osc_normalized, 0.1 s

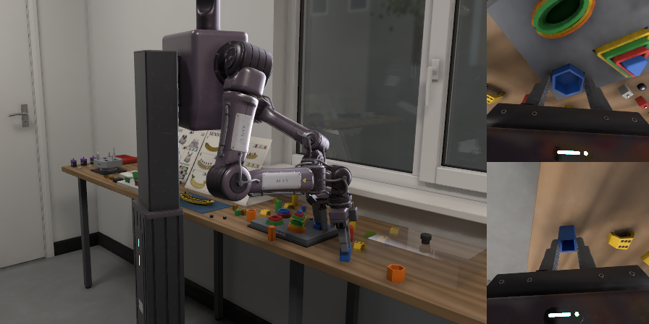R 379 -268 46, 12 -13 -98, 76 65 0, 27. L 444 -48 41, 16 -4 -99, 24 97 0, 57. Base. Camera -483 -1344 556, 43 88 -19, 90 -44 1

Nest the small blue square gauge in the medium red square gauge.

[-0.001, -0.001, 0.022, 0.000, 0.000, 0.000, 1.00, 0.002, 0.000, 0.022, 0.000, 0.000, 0.000, -0.04, 0.000, 0.000, 0.000]
